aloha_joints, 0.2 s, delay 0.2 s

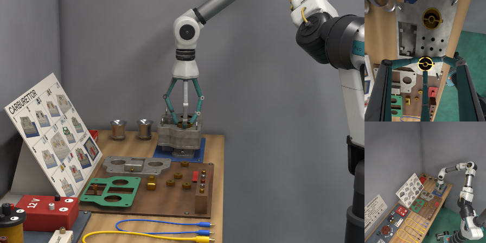R joints 37 128 -75 107 -66 54 32, 192 -623 104, 0 0 -100, -55 83 0, 39, tips 0 -25 199, 22 14 199, -22 13 200. Torso joints 391. Base. Camera 1109 966 644, -48 -83 -28, -87 49 2
[0.642, 2.229, -1.307, 1.863, -1.146, 0.934, 0.559, 0.22, 0.000, -0.025, 0.199, 0.022, 0.014, 0.199, -0.022, 0.013, 0.200, 0.391, 0.000, 0.000, 0.000]

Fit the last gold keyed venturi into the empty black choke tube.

[0.641, 2.230, -1.308, 1.866, -1.148, 0.931, 0.562, 0.25, 0.000, -0.028, 0.199, 0.025, 0.015, 0.200, -0.025, 0.015, 0.200, 0.391, 0.000, 0.000, 0.000]
